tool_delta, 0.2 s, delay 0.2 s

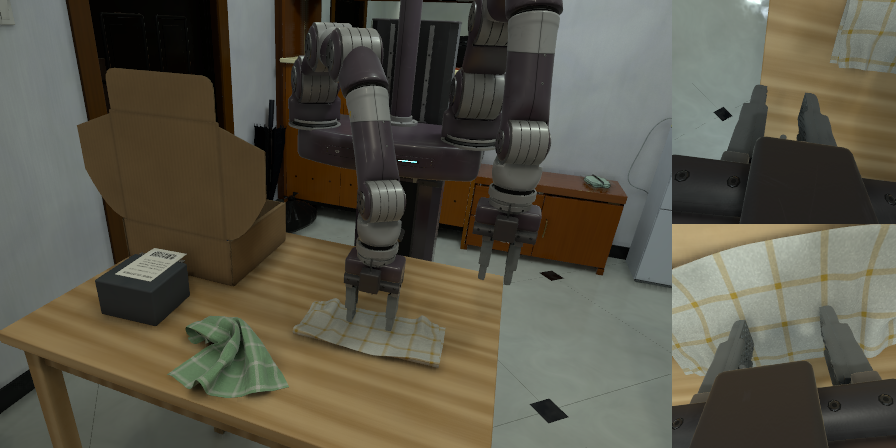R 80 476 671, -1 100 2, -95 -1 30, 60. L 284 375 665, 0 100 0, -93 0 36, 30. Base. Camera 510, 2 41 91, 100 -4 0

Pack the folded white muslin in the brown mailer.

R501498517501501500500 L500500500 B500500500
